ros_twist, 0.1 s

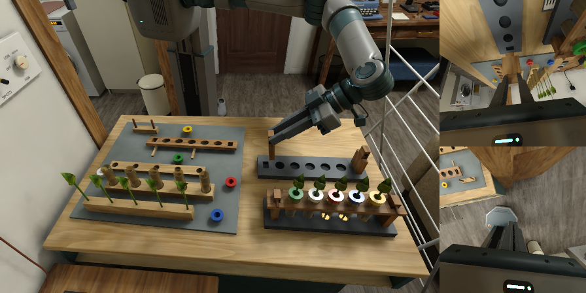R 373 -141 1260, 0 0 -100, 0 -100 0, 2. L 493 648 1022, 26 -70 -67, 94 34 0, 25. Base. Camera 998 744 1485, -62 -33 -71, -43 90 -5

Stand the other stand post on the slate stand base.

right_twist: {linear: {x: 0.000, y: 0.000, z: 0.000}, angular: {x: 0.00, y: 0.00, z: 0.00}}
right_gripper: {position: 0.006}
left_twist: {linear: {x: 0.006, y: -0.002, z: -0.071}, angular: {x: -0.26, y: -0.07, z: 0.00}}
left_gripper: {position: 0.000}
cmd_vel: {linear: {x: 0.000, y: 0.000}, angular: {z: 0.00}}
